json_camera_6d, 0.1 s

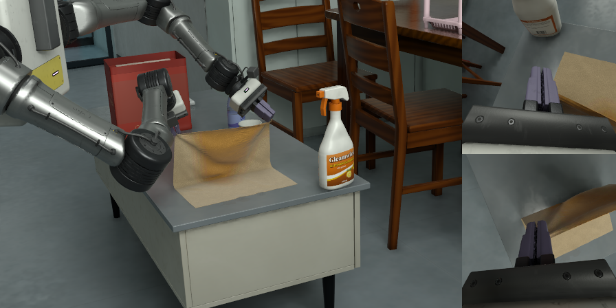R -151 -71 1851, 19 55 81, 91 -40 6, 2. L 103 -108 1931, 74 65 -16, -66 67 -34, 2. Base. Camera 714, -7 -94 -33
{"right": {"position": [-0.151, -0.071, 1.851], "rotation": [-0.360, -0.729, 0.583, 0.913, -0.404, 0.058], "gripper": 0.002}, "left": {"position": [0.103, -0.108, 1.931], "rotation": [0.119, -0.356, -0.927, -0.661, 0.668, -0.342], "gripper": 0.002}, "base": [0.000, 0.000, 0.000]}

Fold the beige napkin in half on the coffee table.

{"right": {"position": [-0.134, -0.027, 1.829], "rotation": [-0.364, -0.727, 0.582, 0.913, -0.402, 0.068], "gripper": 0.004}, "left": {"position": [0.119, -0.067, 1.911], "rotation": [0.127, -0.365, -0.922, -0.668, 0.656, -0.352], "gripper": 0.004}, "base": [0.000, 0.000, 0.000]}
